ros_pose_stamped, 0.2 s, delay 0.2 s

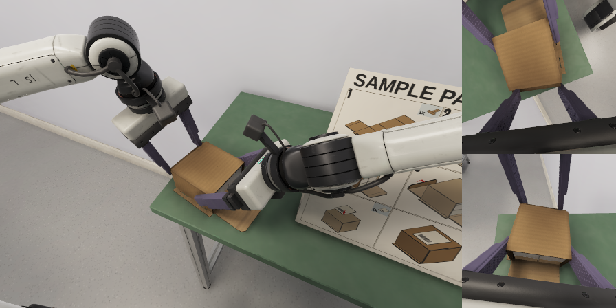R 427 112 39, 28 65 -71, 92 -39 1, 114. L 460 212 63, 22 -11 -97, -85 47 -25, 80. Base. Head 14 46. Camera 147 19 427, 67 17 -72, 24 -97 0
right_pose: {position: {x: 0.4269, y: 0.1118, z: 0.0395}, orientation: {x: -0.768, y: -0.513, z: -0.321, w: 0.210}}
right_gripper: {position: 0.1141}
left_pose: {position: {x: 0.4602, y: 0.2116, z: 0.0635}, orientation: {x: -0.505, y: 0.854, z: -0.105, w: 0.067}}
left_gripper: {position: 0.0804}
base: {forward: 0.0000, left: 0.0000, turn_left: 0.000}
head: {pan: 0.243, tilt: 0.804}

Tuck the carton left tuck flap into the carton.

right_pose: {position: {x: 0.4269, y: 0.1137, z: 0.0396}, orientation: {x: -0.771, y: -0.509, z: -0.320, w: 0.210}}
right_gripper: {position: 0.1055}
left_pose: {position: {x: 0.4558, y: 0.2087, z: 0.0687}, orientation: {x: -0.547, y: 0.826, z: -0.120, w: 0.069}}
left_gripper: {position: 0.0801}
